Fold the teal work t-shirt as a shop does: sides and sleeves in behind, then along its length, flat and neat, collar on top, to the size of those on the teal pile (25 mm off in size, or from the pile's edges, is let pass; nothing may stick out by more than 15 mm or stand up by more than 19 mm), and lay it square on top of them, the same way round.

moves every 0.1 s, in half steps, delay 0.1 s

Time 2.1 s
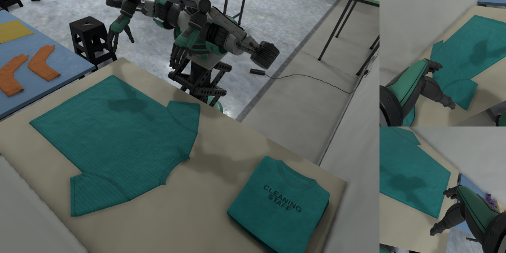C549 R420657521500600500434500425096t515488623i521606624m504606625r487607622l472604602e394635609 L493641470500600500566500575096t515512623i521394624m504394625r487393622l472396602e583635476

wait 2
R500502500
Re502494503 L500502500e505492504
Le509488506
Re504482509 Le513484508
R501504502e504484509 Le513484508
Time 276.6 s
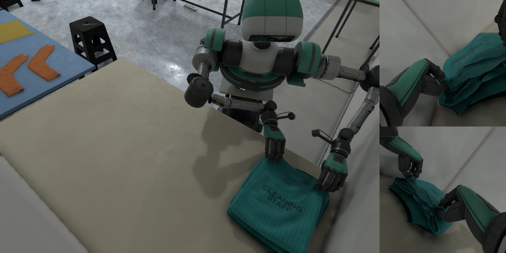C549 R593694384500574433499433426003t515537625i521554626m504556626r488555622l472556609e511650428 L627694353470579447544561565001t516459623i520444624m504443624r487445622l472444609e704646456

R499500503t500507499i500493498m500494499r500495500l501495500 Lr500501500
Rt500506499m500493499r500495500l501495500 Lt503475487i501517493m501507497r500502500l500501500
Rt501515495i499492497m500495497
Rt502527489i498486494m501492495
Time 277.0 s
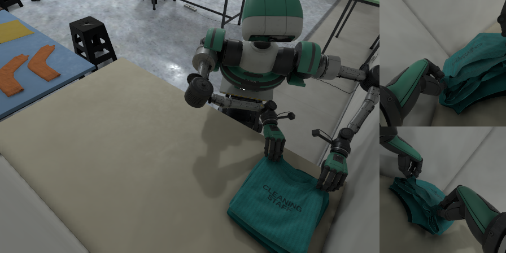C549 R593694384500574433499433426001t515536626i522551626m504553627r488549622l472550609e511650428 L627694354470579447544561565000t516458622i520443625m504444624r487447622l472445609e704646456

Rt504538482i497480491m501489494 Lt502474487l501501500
Rt504539482i497480491m501488494 Li497517493
hold
Rt504538481 Lm500508497r500501500
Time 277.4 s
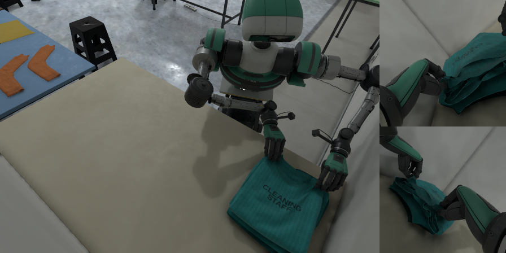C549 R593694384500574433499433426000t515537626i521550625m502553627r488547622l473548609e511650428 L627694354470579447544561565000t517458623i522444625m504444624r487448622l473446609e704646456

Rt505538481
Ri497480490 Ll500501500
Li498518493
Lm501507497
hold
Lt502473486m501507497r500501500
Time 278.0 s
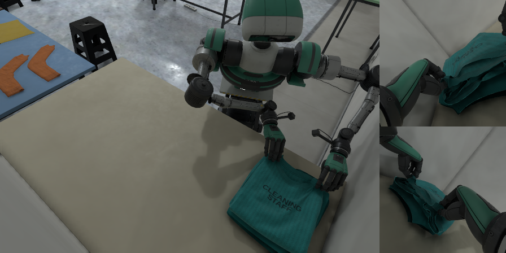C549 R593694384500574433499433426000t514538625i522551626m501553627r488547622l473548609e511650428 L627694354470579447544561565000t517458623i521444625m503446624r487449621l473447609e704646456

Li499518492
Ri496479490
Ll500501500
Rt506536482 Lt501472486
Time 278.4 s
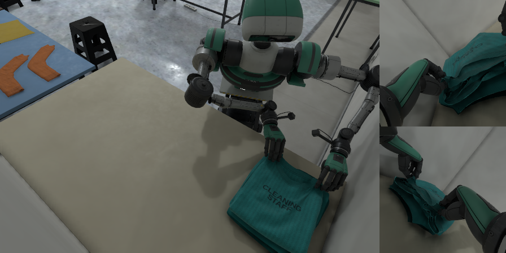C549 R593694384500574433499433426000t513539625i522551626m501554627r488547622l473548609e511650428 L627694354470579447544561565000t518459623i524444626m504446624r487450622l473448609e704646456

hold
hold
hold
hold
hold
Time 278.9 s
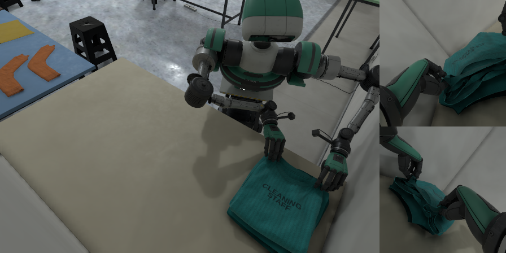C549 R593694384500574433499433426000t511541624i522550626m501553627r488547622l473548609e511650428 L627694354470579447544561565000t519459623i525444626m504446624r487450621l473448609e704646456

hold
hold
hold
hold
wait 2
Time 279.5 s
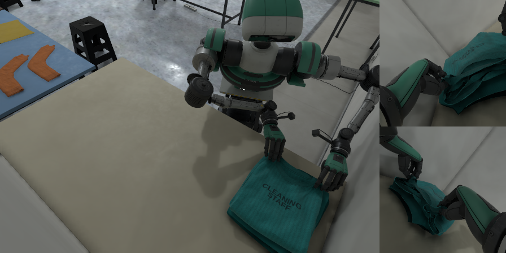C549 R593694384500574433499433426000t511542624i522550626m501553627r488547622l473548609e511650428 L627694354470579447544561565000t519459623i525444626m504446624r487450621l473448609e704646456

hold
hold
hold
hold
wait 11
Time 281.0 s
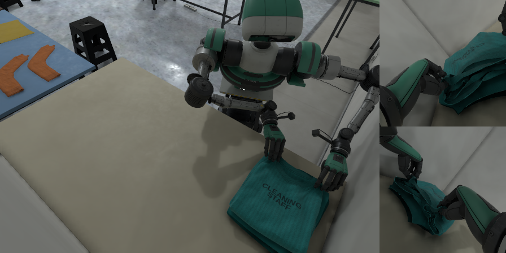C549 R593694384500574433499433426000t511542624i522550626m501553627r488547622l473548609e511650428 L627694354470579447544561565000t519459623i525444626m504446624r487450621l473448609e704646456

hold
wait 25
R501500502
R501500504
R502500506
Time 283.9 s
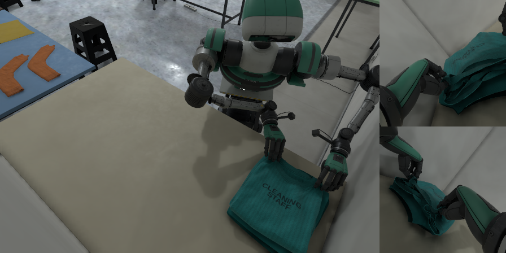C549 R593694384500574433499433426000t511542624i522550626m501553627r488547622l473548609e511650428 L627694354470579447544561565000t519459623i525444626m504446624r487450621l473448609e704646456

R502498506
R501498509
R501500509
R501500509
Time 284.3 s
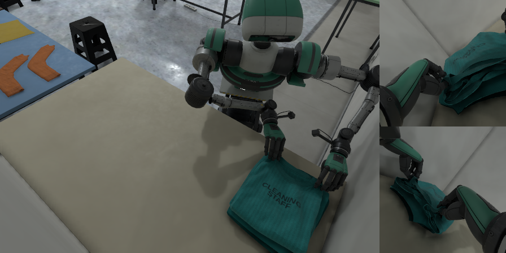C549 R593694385500574433499433426000t511542624i522550626m501553627r488547622l473548609e511650428 L627694354470579447544561565000t519459623i525444626m504446624r487450621l473448609e704646456

R501500509
R503498508
R503498508
R501500509
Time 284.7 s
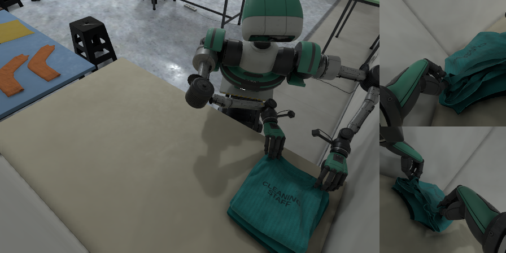C549 R594694387500574433499433426000t511542624i522550626m501553627r488547622l473548609e512651428 L627694354470579447544561565000t519459623i525444626m504446624r487450621l473448609e704646456

R500500507
R502500506 L500500500
R502498506
hold
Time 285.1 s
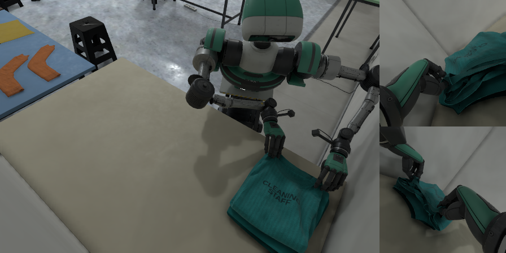C549 R594694388500574433499433426000t511542624i522550626m501553627r488547622l473548609e512651428 L627694354470579447544561565000t519459623i525444626m504446624r487450621l473448609e704646456

hold
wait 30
R499498498 L500498500
R499494498t507528487i497483492m504489494r500501500l500501500 L499494498498500501500t499477490i495515494m500506498r500499500l500498500
R499492498t505511496i498496498m503497497r500507500l500505500e500490500 L499494498t497493497i496505497m500498499r500492500l500494500
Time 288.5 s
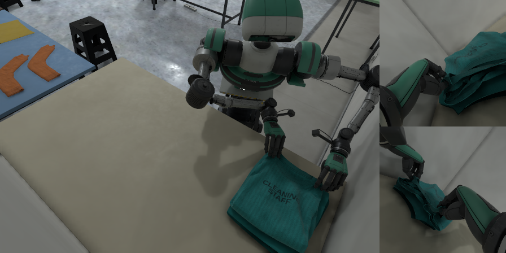C549 R594694388500574433499433426000t511542624i522550626m501553627r488547622l473548609e512651428 L627694354469579447544561565000t519459623i525444626m504446624r487450621l473448609e704646456

R499492498t504502499i499500499m502498498r500505500l500504500e502488499 L500494500t497503500i498500499m500497500l500494500
R499492498t504494500i499507499m501503498r500507500l498510500 L500494500t497512501i498493499m500491500r500488500l499489500
R499492498t505497500i500503499m501499498r500503500l500505500 L500494500t497509501i499496500m500496501r500496500l500494500
R499492498t504492500i499508499m501506498r500508500l499508500 L499492498t498513501i498491500m500492501r500493500l500492500
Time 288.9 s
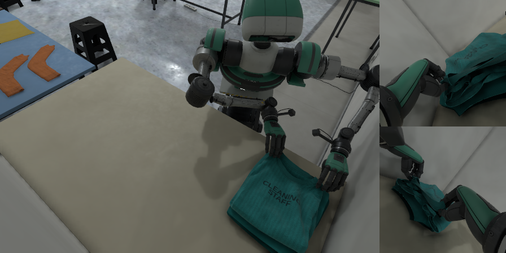C549 R594692388500574433499433426000t514539624i521555625m504555625r488553622l472556609e512650428 L627693353469578446544562565010t516465624i522440625m504440625r487440621l472439609e704646457

R500494500501502502500t501489500i500511500m500510500r500508500l500507500 L498494501500502500500t499510500i500491500m500492500r500491500l500491500
R501494502t499486500i500513500m500513500r500512500l500511500 L498496501t500507500i500493500l500491500
R501494502m500510501r500511500l500509500 L501496502
R500496507502500499500l501508500 L504498507t501500500
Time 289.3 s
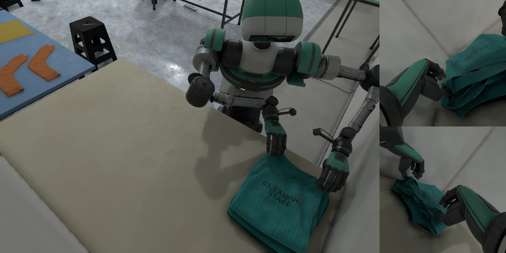C549 R594691388499574433499433426024t515527624i521567625m504566625r488564622l472566609e512649428 L627692353469578446545562565030t514476624i521431625m504431625r487431621l472429609e704646457

R500498514 L508498512501500497500
R501498523502502499500 L510498515
R502498528503502501500 L512498518503500498500
R503498529504502499500 L516498520504500499500
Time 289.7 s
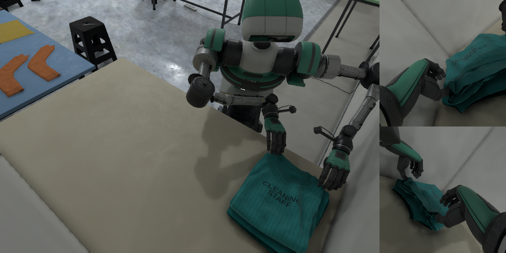C549 R594691391499575434498434425031t515524624i521570625m504569625r488570622l473572609e513650428 L628692356470579447545561565030t515476624i521431625m504431625r487430621l472428609e705645459

R502498528504502499500 L517498522505500497500
R501498523506502501500e509498499 L515496519505500497500
R501496519507504500500 L514498517505500497500
R501494509506504498500 L512496514505500497500
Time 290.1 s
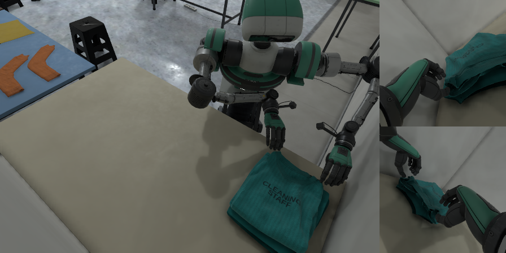C549 R594690396498577437498437423031t515524624i521570625m504569625r488570622l473572609e514650428 L632691360471581449546558567030t515476624i521431625m504431625r487430621l472428609e705640463

R502494503507504500500 L508496512505500497500
R500494500509508499500 L507492510507500496500
R502490499511512498500 L504488509508502494500
R502488499512514499500 L501488509509502496500
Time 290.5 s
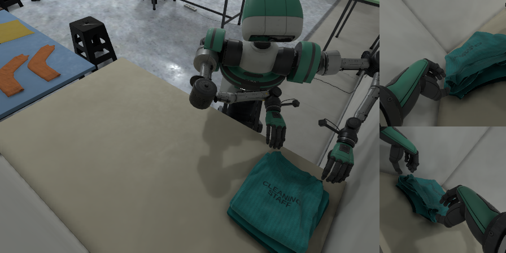C549 R594689398495582442493442419031t515524624i521570625m504569625r488570622l473572609e515651427 L634690363474585453548553570030t515476624i521431625m504431625r487430621l472428609e705633465

R502488499513514498500 L500486507509502496500
R503488498513514498500 L500486507508502494500
R502486496513516498500e519484497 L498486508510502493500
R502486496512516497500e521462496 L497486507510502493500
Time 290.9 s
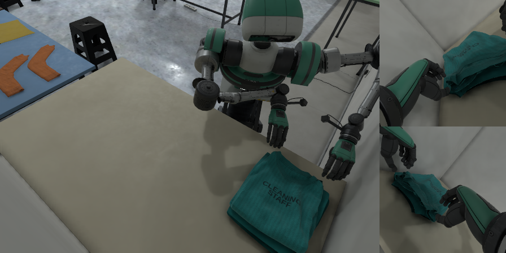C549 R594687398490587452483451415031t515524624i521570625m504569625r488570622l473572609e519653427 L634688365477589460551546572030t515476624i521431625m504431625r487430621l472428609e702621463

R502486496509514496500e517456496 L496486505509502496500
R502492499506508498500e511474498
hold
hold
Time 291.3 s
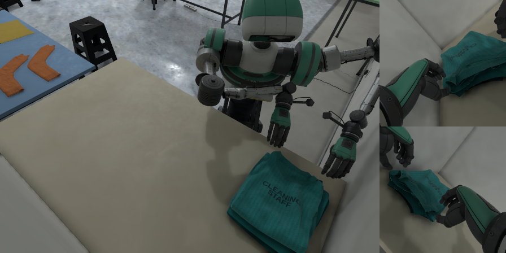C549 R595685397488590458475456413031t515524624i521570625m504569625r488570622l473572609e522646427 L633686366479591465553541574030t515476624i521431625m504431625r487430621l472428609e698613462

hold
Rt500501500
Rt515508500i501512501m499505502r500501500
Rt539524493i502538497m499524504r499512502l499504500
Rt550543478i504560483m499557496r497540499l495515498
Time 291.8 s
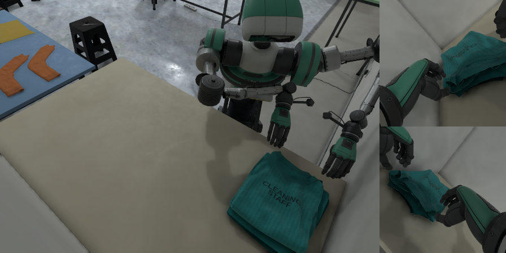C549 R595685397488590458476456413031t518525624i521572625m504570626r488570622l473572609e522646427 L633686366478591465553541574030t515476624i521431625m504431625r487430621l472428609e698613462

Rt537557462i504554476m501571480r496558488l490537488
Rt504560455i503535477m501552479r496554480l490542481
Rt489542467i502517485m501524484l494530483
Rt489520484i501508492m500510491r499513490l498514489
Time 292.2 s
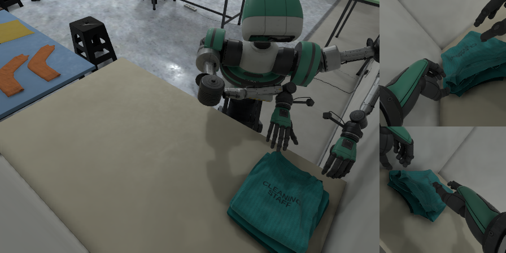C549 R595685397488590458476456413034t568592582i526638602m504645611r483632609l462612596e522646427 L633686366478591465553541574030t515476624i521431625m504431625r487430621l472428609e698613462

Rt492506497m500507492r500509491l499506494
Rl498505495 Li500499501
Rr500505495 Lt515495501i501488501m500495502r500499500
Lt540475492i502466497m500478504r499487502l499496500
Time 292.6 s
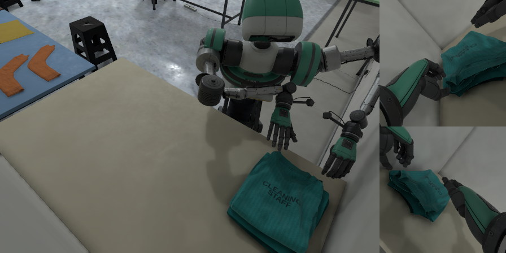C549 R595685397488590458476456413029t557604574i527643597m504653602r483644598l460622586e522646427 L633686366478591465553541574030t515476624i521430626m504431625r487430621l472428609e698613462

Lt550455477i504443484m500445498r498461499l495482497
Rt501499500 Lt536441461i504444477m501431482r497445490l490465489
Lt502440455i504461476m501443475r496441474l490458480
Rt500500501 Lt490461469i502483486m501474483l493468480
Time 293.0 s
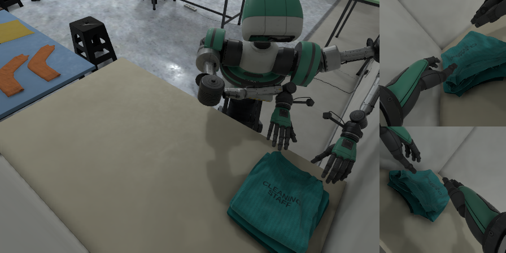C549 R595685397488590458476456413029t556604574i527643597m504653602r483645597l460623586e522646427 L633686366478591465553541574043t568436605i525376614m504379625r485394622l467410606e698613462

Lt487481485i501492491m500490491
Lt493494497m500494494r500495495l499494493
R500500500e501490494 Lm500495495
R502506499e504492495 L499506503t498499501m500497497
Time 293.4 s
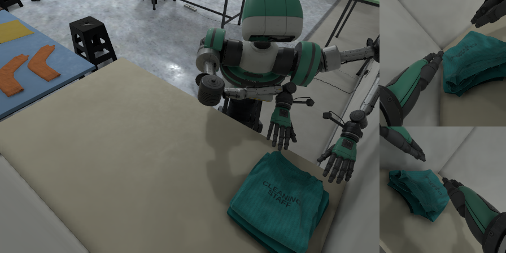C549 R595685397488590458475456413030t556604575i527643597m504653602r483645598l460623586e522646427 L633685366478591465553541574029t557396574i527357597m504348604r482356598l460378586e698613462

R503514501500502500500e508504497 L498514501t501501501
R504514499500504500500e510504501 L500512500t501500500
R504522502500504500500e512508499 L499520506498500501500t498499500
R506524501500504500500e514506500 L498524504t498499500
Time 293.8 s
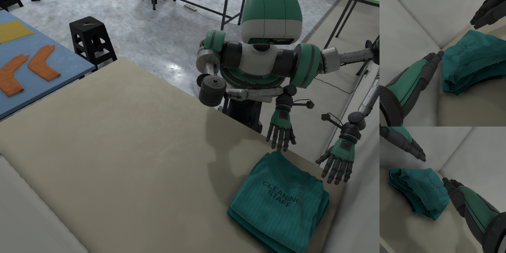C549 R595688397487590458474456414030t556604575i527643597m504653602r483645598l460623586e524645426 L633688366478591465553541574030t557397575i527357596m504347602r483355598l460378585e698615462

R504528499500506500500e514506500 L498526501498502501500t497499500
R504530499500506500500e517506501 L499528503e510524493
R506530501500506500500e519510499 L499530503499502503500t500500499e507524493
R507530500500506500500e520510501 L499532503t501500500e508528494
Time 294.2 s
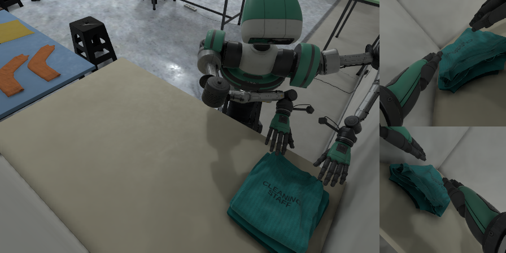C549 R596694397485590459470456415030t556604575i527643597m504653602r483645598l460623586e527647426 L633694367477590464553543573029t554396575i527357596m504347602r483355598l460378585e700620461

R507534500500508500500e523512502 L499532503499502503500e511534495
R507534500497508499500e526508502 L503530501t501500500
R508536502497508499500e528508503 L504532502499504503500
R507534500498508501500e527510504 L504534502499504503500
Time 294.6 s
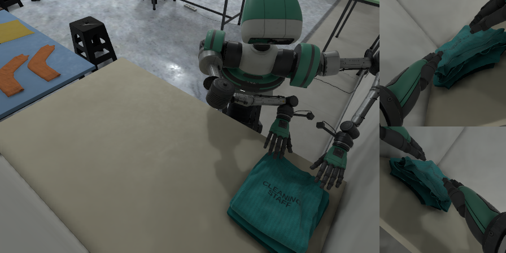C549 R598702397483590459465456417030t556604575i527643597m504653602r483645598l460623586e532649426 L633701367475590464554544572029t556396574i527357596m504347602r483355598l460378585e702627460

R504532499498508501500e524510503 L503530501
R501528502 L504528502498502501500t501501500
R499524503500502500500 L505524504
R499520506 L505518504t499500500
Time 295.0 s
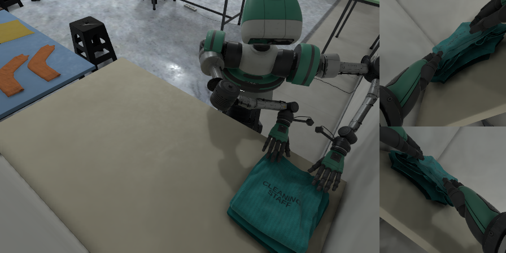C549 R598709397481589459462455419030t556604575i527643597m504653602r483645598l460623586e537651427 L634708367473589464554546570029t556396574i527357596m504347602r483355598l460378585e704637461

R498516508 L511518505t499500500
R500514507 L509514503
R499516506 L507514503
R498514504 L507514503
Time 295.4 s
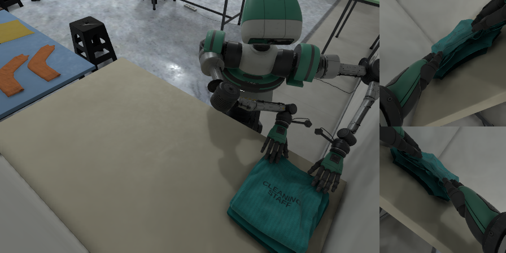C549 R598712399481589459462455419030t556604575i527643597m504653602r483645598l460623586e538654427 L635712368473589464554546570029t555396574i527357596m504347602r483355598l460378585e705642463

R497512502 L506512501
R498510501 L504508502
R498508501e499514503 L501508502
R499508503 L503508501
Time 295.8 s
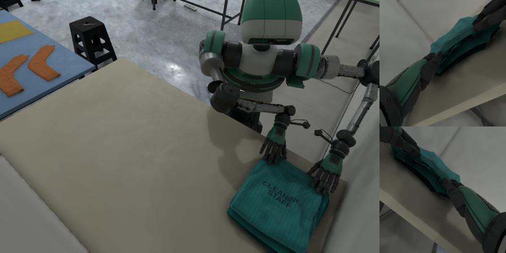C549 R598715399481589459462455419030t556604575i527643597m504653601r483645597l460623586e538655427 L636714368473589464554546571030t555396574i527356596m504347602r483355598l460378585e706645464

R498506501
R500504500 L500504500
L500502500i500500501
Rm500500501
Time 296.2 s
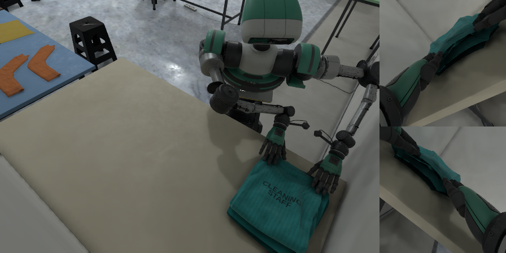C549 R598716399481589459462455420030t556604575i527644597m504653601r483645597l460623586e537657428 L636715368472589464554546570030t555396574i527356596m504347602r483355598l460378585e706646464

hold
Li500501501
Li500501501
Li500501500
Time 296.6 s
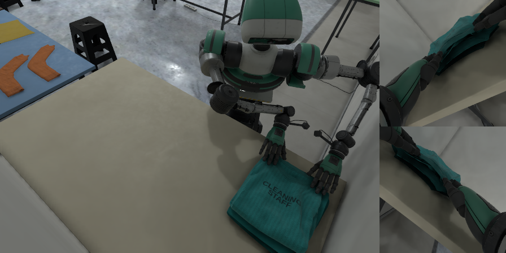C549 R598716399481589459462455420030t556604575i527644596m504654602r483645597l460623586e537657428 L636715368472589464554546570030t555396574i527356597m504347602r483355598l460378585e706646464

R500502500 L500502500
R500504500m500499500 L500506500
R500508500 L502510499
R500508500i500499501 L502510499
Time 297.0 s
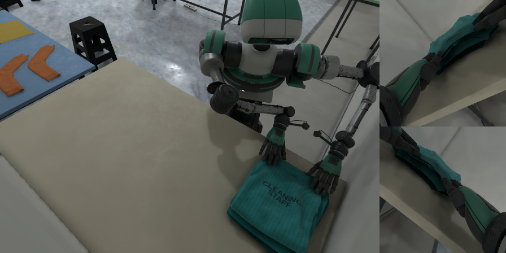C549 R598717399481589459462455420030t556604575i527644596m504653602r483645597l460623586e538657428 L636716368473589464554546571030t555396574i527357596m504347602r483355598l460378585e706647464

L501510502
R500502500
R500502500m500499501
R500504500 L502504499i500501502
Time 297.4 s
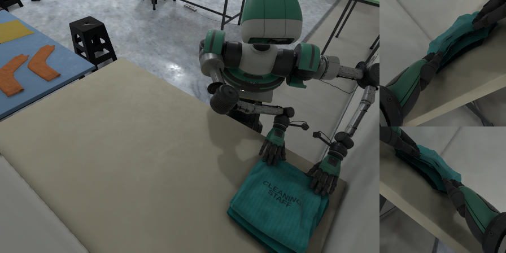C549 R598718399481589459462454420030t556604575i527644596m504653601r483645597l460623586e538658428 L636717368472589463554546570030t555396574i527356596m504346601r483355598l460378585e706649464

Rm500499502
L502504499m500501501
R500502500 L503506501
R500504500i500499502 Li500502502m500501502
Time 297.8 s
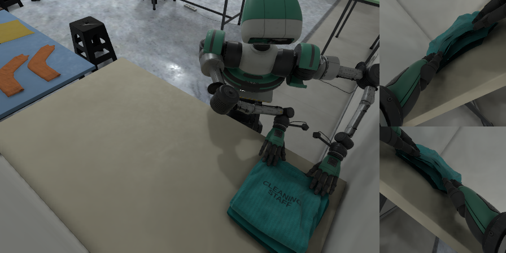C549 R598718399481589459462454420030t556604575i527644596m504654602r483645597l460623586e538658428 L636718368472589463554546570030t555396574i527356596m505346601r483355598l460378585e706649464

L502504499
L502506499
R498504501i500499501 Li499502502
Ri500498501 L502506499m499500500
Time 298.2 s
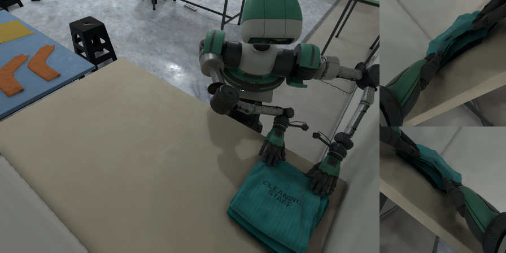C549 R598719399481589459462454420030t556604575i527644597m504654602r483645597l460623586e538659428 L636718368472589463554546570030t555396574i527356596m505346602r483355598l460378585e706650464

hold
Rm500498502
Lt501500500i500502503
Lm500501500
hold
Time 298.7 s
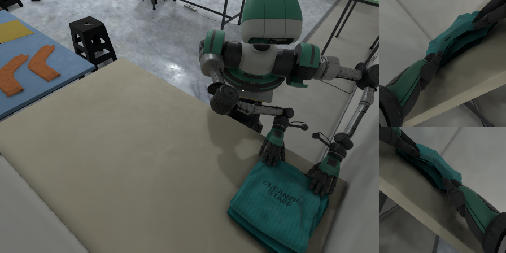C549 R598719399481589459462454420030t556604575i527643596m505653602r483645597l460623586e538659428 L636719368472589463554546570030t555396574i527356596m504345601r482355598l460378585e706650464

Lm500503502
Ri499499502
Lm500503503
hold
